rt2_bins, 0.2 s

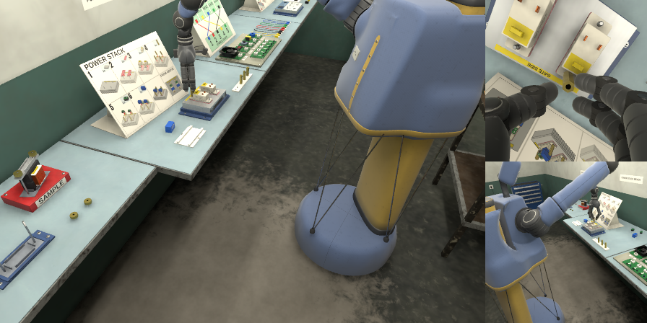R 819 -134 929, -1 0 -100, -2 100 0, 17, tips 0 -21 177, 15 19 178, -15 19 178. Base. Camera 753 1184 1579, -10 -77 -63, -99 11 3

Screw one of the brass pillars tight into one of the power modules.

0 128 131 128 128 127 207 227 128 128 128 128 128 128 128 128 128 128 128 128
